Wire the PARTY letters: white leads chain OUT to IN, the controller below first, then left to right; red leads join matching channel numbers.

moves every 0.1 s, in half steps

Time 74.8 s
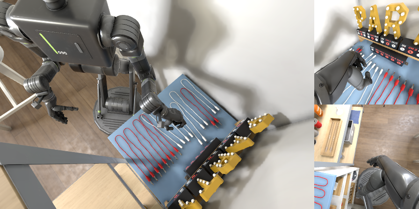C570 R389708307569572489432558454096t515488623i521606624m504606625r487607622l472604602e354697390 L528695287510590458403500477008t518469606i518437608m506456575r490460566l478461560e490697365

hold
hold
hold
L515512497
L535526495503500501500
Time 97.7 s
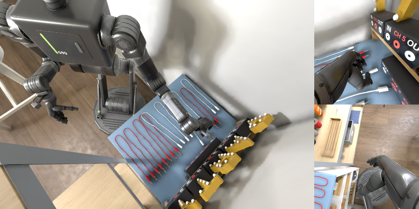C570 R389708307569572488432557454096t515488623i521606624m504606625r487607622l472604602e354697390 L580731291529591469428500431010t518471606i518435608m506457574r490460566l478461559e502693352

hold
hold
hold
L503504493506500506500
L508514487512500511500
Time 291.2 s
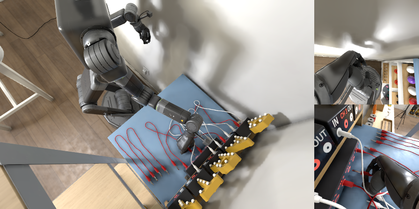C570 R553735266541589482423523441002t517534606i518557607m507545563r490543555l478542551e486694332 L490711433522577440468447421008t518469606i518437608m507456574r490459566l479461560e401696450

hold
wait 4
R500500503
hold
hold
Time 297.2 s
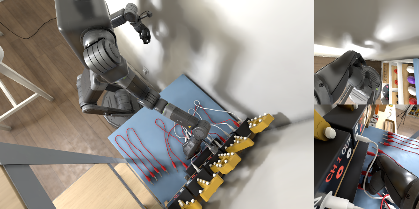C570 R560734258540590483422524442007t519531607i518563608m506543574r490541564l478540559e495689325 L490711433522577440468447421008t518469606i518437608m507456574r490459566l479461560e401696450

R504498499r500500502
R504498499499500499500
R497498506t499500500r500499501
R487498515
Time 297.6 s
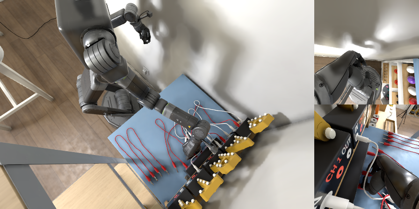C570 R560734259541589482423524441007t518530607i518563608m506543574r490540566l478540559e495689326 L490711433522577440468447421008t518469606i518437608m507456574r490459566l479461560e401696450

R481498524
R478498526t499501499
R478496526
R480498522
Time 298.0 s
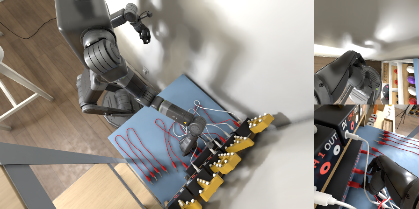C570 R555734264541590482423524441007t517531606i518563608m506543574r490540566l478540559e490692330 L490711433522577440468447421008t518469606i518437608m507456574r490459566l479461560e401696450

R490498512
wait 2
Rt500501500i500498500
Rt500504500i500495500
hold
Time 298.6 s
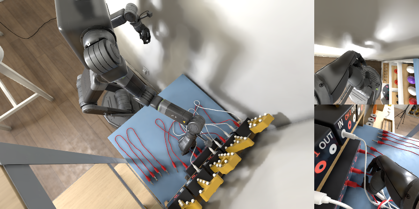C570 R555734264541590482423524441004t517532606i518561608m506543574r490540566l478540559e489693331 L490711433522577440468447421008t518469606i518437608m507456574r490459566l479461560e401696450

Rt501504500i501495500
Ri501495500
Rt500502500i500495500
Ri501495500
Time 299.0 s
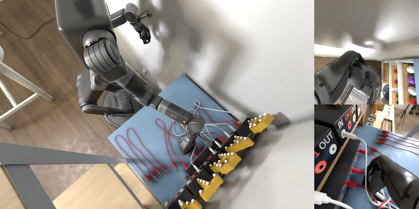C570 R555734264541590482422524441000t518536606i519556608m506543574r490540566l478540559e489693331 L490711433522577440468447421008t518469606i518437608m507456574r490459566l479461560e401696450

Rt500502500i501495499
Rt500503500i501495499
Rt500504500i500495498
Rt500504500
R504498499t500505499i500499499
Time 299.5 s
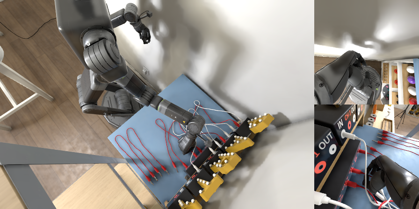C570 R554734264541590482422524441000t517538607i519552609m506544574r490540566l478540559e489693331 L490711433522577440468447421008t518469606i518437608m507456574r490459566l479461560e401696450

R509498495t501507496i502493495m500500499r500500499
R513498490t502515490i503485489m500500497r500500497l501500498
R513498488t504521484i505478482
R516496485t503522484m500500497r500500497l501500497
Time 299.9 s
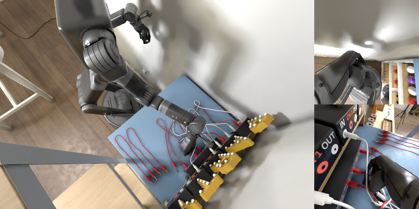C570 R555734264540590482422524442000t517541606i520551608m506544572r490540564l479540558e490692330 L490711433522577440468447421008t518469606i518437608m507456574r490459566l479461560e401696450

R516494485t504521485m500500497r500500497
R519494485m500500497r500500497l500500498
R520496484m500500497r500500497l500500498
R520498481m500500497r500500497l500500498
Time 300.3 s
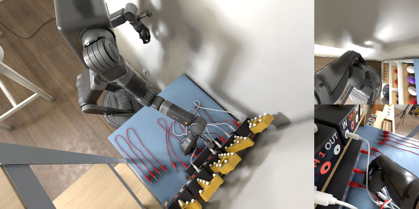C570 R556734263540590483422524442000t517541606i519551607m506544569r490540561l479540555e492691329 L490711433522577440468447421008t518469606i518437608m507456574r490459566l479461560e401696450

R519498479m500500497l500501498
R519498479i505479484m500500497r500501498l500501498
Rm500500497l500501498
Rm500501498
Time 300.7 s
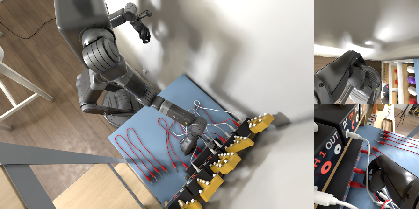C570 R556735263540590482422524442000t517541605i519551607m506544564r491540558l479541552e492691329 L490711434522577440468447421008t518469606i518437608m507456574r490459566l479461560e402696450

Rm500501498r499501499l500501499
Rl500501499
R519494479r499501499
R518492478r500501499
R519490476r500502499
R519490476
R519490476499498499500
R522492479
R525494479
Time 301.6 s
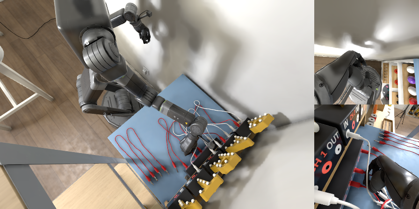C570 R557734263540590483422524442000t517541605i519552608m506545563r490543556l478542551e492691329 L490711434522577440468447421008t518469606i518437608m507456574r490459566l479461560e402696450

R525496479
R522500479
R520502478
R518502475
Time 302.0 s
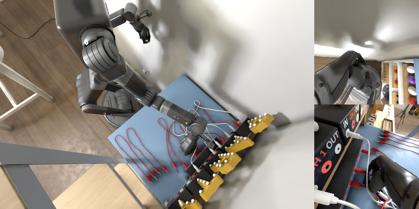C570 R557735263540590482422524442000t517541605i519552607m506545563r490543556l478542551e492691329 L490711434522577440468447421008t518469606i518437608m507456574r490459566l479461560e402696450

R516500474
R515496472
R513488473
R512484478i505479483
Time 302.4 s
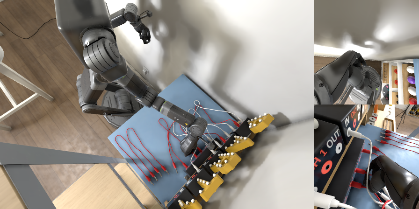C570 R557736262540590483422524442000t517541605i519552608m506545563r490543556l478542551e492691328 L490711433522577440468447421008t518469606i518437608m507456574r490459566l479461560e402696450

R515484481
R516486482
hold
R516486482
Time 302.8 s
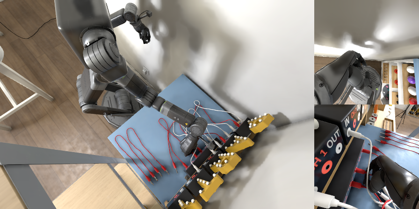C570 R557736262540590483422524442000t517541605i519552608m506545563r490543556l478542551e492691328 L490711433522577440468447421008t518469606i518437608m507456574r490459566l479461560e401696450

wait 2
R516482479
R518480478
R519478476
R520478475
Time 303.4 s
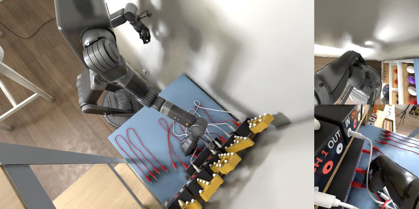C570 R557735262540590483422524442000t516541606i519552609m506545563r490543556l478542551e493691328 L490711433522577440468447421008t518469606i518437608m507456574r490459566l479461560e401696450

R522480477
R525482479
R526486481
R523492481
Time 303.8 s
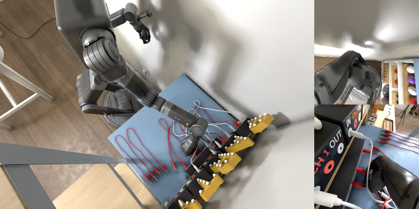C570 R558736262540590483422524442000t516542606i519552609m506545563r490543556l478542551e493690328 L490711433522577440468447421008t518469606i518437608m507456574r490459566l479461560e401696450

R519494479
R516494476
R513494473
R511490473
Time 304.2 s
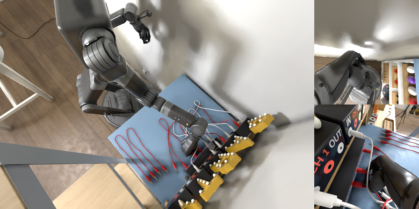C570 R558736262540590483422524442000t517542605i519552608m506545563r490543556l478542551e493690328 L490711434522577440468447421008t518469606i518437608m507456574r490459566l479461560e402696450

R511486473
R513482473
R516482476
R518484478
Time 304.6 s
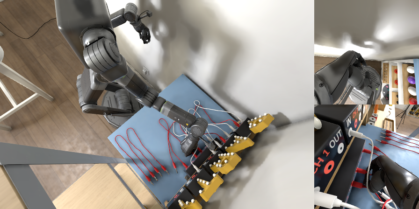C570 R558736262540590483422524442000t517541605i519552608m506545563r490543556l478542551e493691328 L490711433522577440468447421008t518469606i518437608m507456574r490459566l479461560e402696450

R519486479
hold
hold
R518482475
R519478474
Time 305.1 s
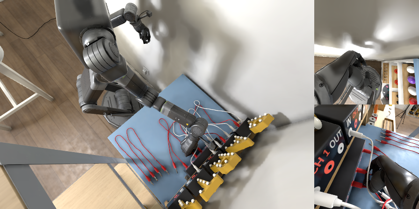C570 R558736262540590483422524442000t517541605i519552608m506545563r490543556l478542551e493690328 L490711433522577440468447421008t518469606i518437608m507456574r490459566l479461560e402696450

R518476472
R521476472
R523478475
R526480478
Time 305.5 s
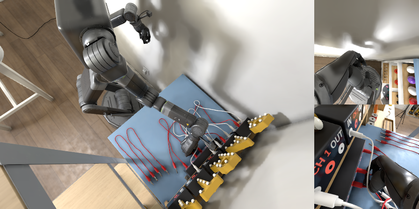C570 R558736262540590483422524442000t516542606i519552609m506545563r490543556l478542551e493690328 L490711433522577440468447421008t518469606i518437608m507456574r490459566l479461560e402696450

R527486480
R526490478
R522494477
R519496474
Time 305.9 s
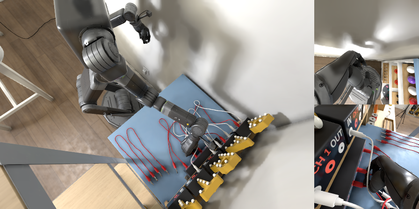C570 R558736262540590483422524442000t517542605i519552608m506545563r490543556l478542551e494690328 L490711434522577440468447421008t518469606i518437608m507456574r490459566l479461560e402696450

R515494469
R514490468
R511484468
R512480469
